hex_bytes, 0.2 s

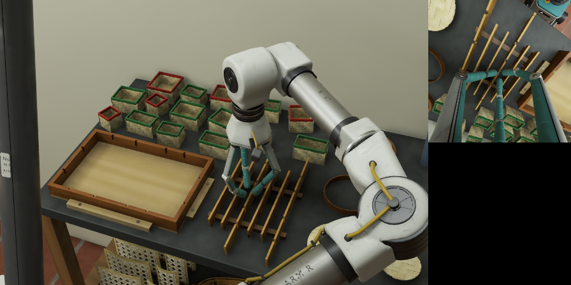R 36 874 844, 0 100 0, -93 0 38, 15, tips 0 -14 200, 12 7 199, -12 7 199. Base. Camera 920, -3 66 75, 100 4 0

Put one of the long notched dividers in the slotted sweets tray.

800802879800800800F788008338007CB7E37FF8357E37FF800800800
